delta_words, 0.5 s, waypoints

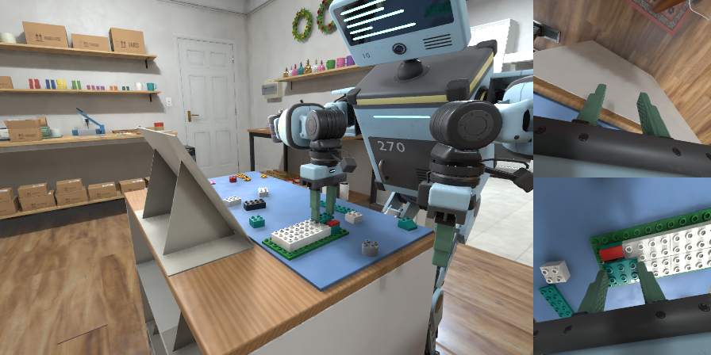R 131 244 612, 0 100 0, -80 0 -59, 41. L 288 236 403, -1 100 0, -63 -1 -78, 45. Base. Camera 304, -1 24 97, 100 2 0

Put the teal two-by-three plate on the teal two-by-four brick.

R right 1 down 5 near 1 close 5 L right 0
